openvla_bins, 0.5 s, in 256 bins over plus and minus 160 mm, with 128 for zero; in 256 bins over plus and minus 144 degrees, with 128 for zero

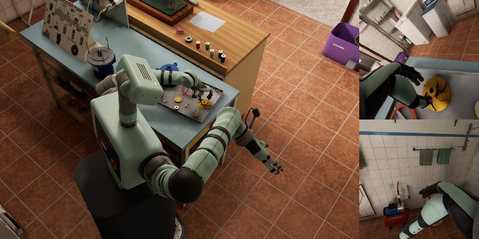R 307 124 1125, 68 30 67, 26 75 -61, 81, tips 13 -10 103, 18 89 104, 3 90 105. L 136 -115 1862, -1 62 78, -92 30 -26, 34, tips 13 -16 105, 20 -63 105, 5 -62 105. Base. Camera 1438, 1 -62 -79

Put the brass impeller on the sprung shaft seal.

128 128 128 128 128 128 255 128 128 128 128 128 128 128 128 128 129 143 141 128 128 128 105 128 128 128 128 130 128 128 129 128 128 128 128
